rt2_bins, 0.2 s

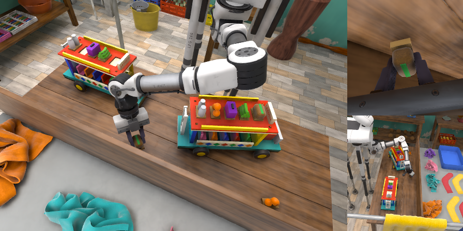R 717 -193 75, 32 29 -90, -67 74 0, 31. Base. Camera 997 -8 721, -56 -12 -82, -30 95 6

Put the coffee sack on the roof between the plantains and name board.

0 108 112 157 127 128 112 254 128 128 128
